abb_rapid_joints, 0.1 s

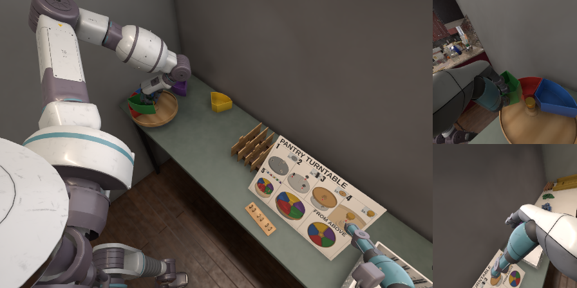R joints 73 38 -35 133 43 -93 113, 610 -45 586, 41 74 -54, 88 -48 1, 119, tips 21 -14 152, 30 130 154, 6 130 154. L joints 56 115 -86 110 92 -99 -165, 62 766 190, -22 20 -96, 94 29 -16, 0, tips 21 -47 152, 34 -64 155, 7 -66 154. Torso joints 561. Base. Camera 303 -108 1024, 4 57 -82, 100 -9 -1
T_ROB_R: MoveAbsJ [72.7,37.7,-34.7,133.1,42.9,-93.0,112.9], vmax, fine, tool0;
T_ROB_R: g_MoveTo 119.0;
T_ROB_R: Set_thumb [21.3,-13.6,151.9];
T_ROB_R: Set_index [29.9,129.7,153.6];
T_ROB_R: Set_middle [5.8,130.3,154.5];
T_ROB_L: MoveAbsJ [56.0,115.4,-86.0,110.0,92.1,-99.2,-164.6], vmax, fine, tool0;
T_ROB_L: g_MoveTo 0.0;
T_ROB_L: Set_thumb [21.4,-47.1,152.3];
T_ROB_L: Set_index [34.0,-64.1,154.6];
T_ROB_L: Set_middle [7.2,-65.7,153.8];
Set_torso [560.7];
Set_base [0.0,0.0,0.0];

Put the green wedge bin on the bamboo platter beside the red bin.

T_ROB_R: MoveAbsJ [72.7,37.7,-34.7,133.0,42.9,-93.0,112.9], vmax, fine, tool0;
T_ROB_R: Set_thumb [21.2,-13.5,151.9];
T_ROB_R: Set_index [30.0,129.5,153.6];
T_ROB_R: Set_middle [5.7,130.2,154.5];
T_ROB_L: MoveAbsJ [56.1,114.5,-86.4,107.9,94.7,-99.4,-162.7], vmax, fine, tool0;
T_ROB_L: g_MoveTo 0.3;
T_ROB_L: Set_thumb [25.8,-73.5,141.3];
T_ROB_L: Set_index [29.8,-50.7,148.2];
T_ROB_L: Set_middle [7.5,-53.4,147.3];
